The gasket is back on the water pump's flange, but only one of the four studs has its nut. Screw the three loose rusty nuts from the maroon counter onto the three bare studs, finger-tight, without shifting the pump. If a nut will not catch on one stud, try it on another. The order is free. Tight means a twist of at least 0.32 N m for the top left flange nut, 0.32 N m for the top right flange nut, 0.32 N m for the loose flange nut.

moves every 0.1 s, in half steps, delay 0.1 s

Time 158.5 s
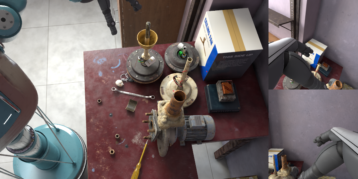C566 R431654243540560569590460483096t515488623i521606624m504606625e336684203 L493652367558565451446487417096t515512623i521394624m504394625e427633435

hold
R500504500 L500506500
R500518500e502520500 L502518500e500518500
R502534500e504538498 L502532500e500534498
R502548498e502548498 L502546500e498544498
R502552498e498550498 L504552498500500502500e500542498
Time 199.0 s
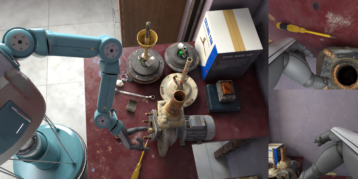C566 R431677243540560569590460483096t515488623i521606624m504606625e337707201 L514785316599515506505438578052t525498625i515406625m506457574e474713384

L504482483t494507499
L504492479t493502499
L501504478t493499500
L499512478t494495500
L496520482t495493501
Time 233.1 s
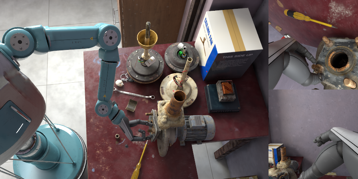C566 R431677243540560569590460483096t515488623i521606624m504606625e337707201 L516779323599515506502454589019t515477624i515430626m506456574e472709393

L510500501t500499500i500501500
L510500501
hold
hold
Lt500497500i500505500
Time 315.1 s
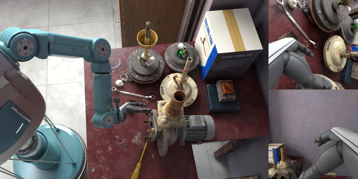C566 R431677243540560569590460483096t515488623i521606624m504606625e337707201 L513787350599515505515423438055t521501625i516406626m506456574e462729389

L501498478t495501500
L499508478t495498500
L498516484
L497522492
L496524502t498497500
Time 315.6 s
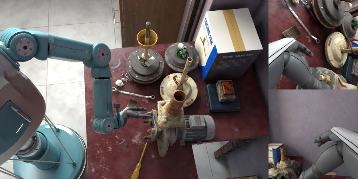C566 R431677243540560569590460483096t515488623i521606624m504606625e337707201 L513789345599514506515423438057t515503624i516406626m506456574e461731385

L497522512t500496500
L496516521
L497508527t502494501
L499496526
L503486524t506495501
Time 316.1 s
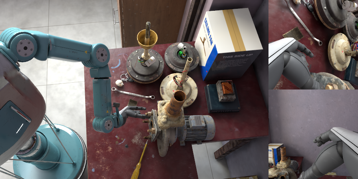C566 R431677243540560569590460483096t515488623i521606624m504606625e337708201 L512793350599515505515424437052t510499624i516406626m506456574e460731387

L506476517t508498501
L507472505t509503501
L507472493t508507500
L508478481t504509500
L505486475t500511499
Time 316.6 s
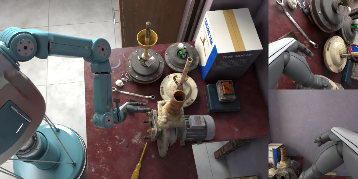C566 R431677243540560569590460483096t515488623i521606624m504606625e337707201 L513787351599514506515423438049t521495625i516406626m506456574e462729390

L503498473t497509499
L501508476t496505499
L498516484t495502499
L497522492t496500499
L496522502t497497500
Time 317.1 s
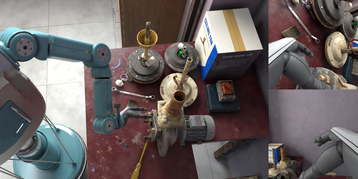C566 R431677243540560569590460483096t515488623i521606624m504606625e337707201 L513789346599514506515423438059t517505624i516406626m506456574e461731385

L495522511
L496516521t500494501
L499506524t501494501
L499496526t503494501
L501486526t506494501
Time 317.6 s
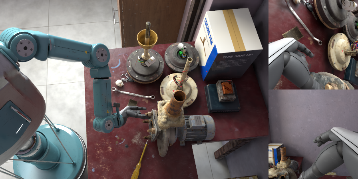C566 R431677243540560569590460483096t515488623i521606624m504606625e337708201 L512793349599515505515424437054t509500624i516406626m506456574e460731387

L506478517t508497501
L509472505t510501501
L509472493t509506501
L508476481t506509500
L505486475t501511499
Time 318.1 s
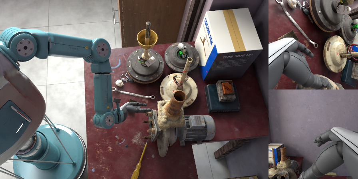C566 R431677243540560569590460483096t515488623i521606624m504606625e337707201 L513787351599514506515423438048t522494626i516406626m506456574e462729390

L503496471t497510499
L499508476t495507499
L498516484t495503499
L497522492t495500499
L498522502t497497500
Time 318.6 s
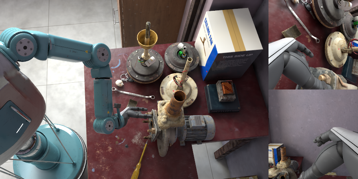C566 R431677243540560569590460483096t515488623i521606624m504606625e337707201 L513789346599514506515423438058t517505624i516406626m506456574e461731385

L495520513t498496500
L496516521t500494501
L499506524t501494501
L499496528t504494501
L503486524t506494501
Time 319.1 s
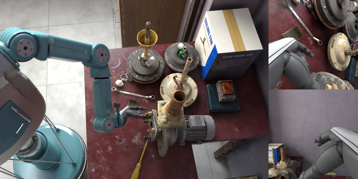C566 R431677243540560569590460483096t515488623i521606624m504606625e337708201 L512793350599515505515424437054t509500624i516406626m506456574e460731387

L506478517t509497501
L509472505t510502501
L509470495t509506500
L508476483t505509500
L505486475t501511499
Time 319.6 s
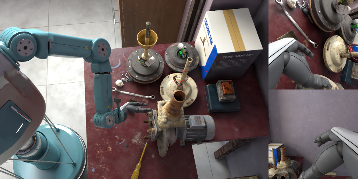C566 R431677243540560569590460483096t515488623i521606624m504606625e337707201 L514787351599515506515423438048t522494625i516406626m506456574e462729390

L503496471t497510499
L501506476t495506499
L500514484t495503499
L497522492t495501500
L496524502t497497500
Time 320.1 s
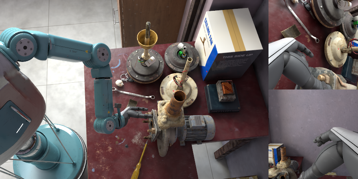C566 R431677243540560569590460483096t515488623i521606624m504606625e337707201 L514789346599514506515423438058t517505624i516406626m506456574e461731385

L495522513
L496516515t500493501
Lt502494501
Lt503494501
Lt504494501
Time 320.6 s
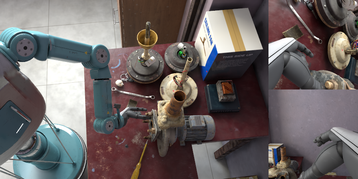C566 R431677243540560569590460483096t515488623i521606624m504606625e337707201 L513793347599515505515423438055t513502624i516406626m506456574e460732385

hold
Lt504496501
Lt505497501
hold
L499498512
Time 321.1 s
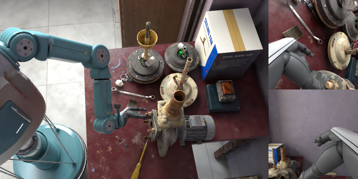C566 R431677243540560569590460483096t515488623i521606624m504606625e337707201 L513793347599515505515423437052t514498625i516406626m506456574e460732385

L499498522t505499500
L499492524
L502482520t506502500
L505476511t507504500
L506474501t505507499
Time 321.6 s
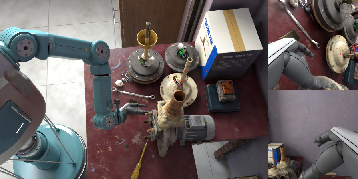C566 R431677243540560569590460483096t515488623i521606624m504606625e337707201 L513791352599515506515424437047t517493625i516406626m506456574e461730390

L505476491t503508499
L504482481t499509499
L504490479t498506499
L501498478t496504500
L499506478t496501500
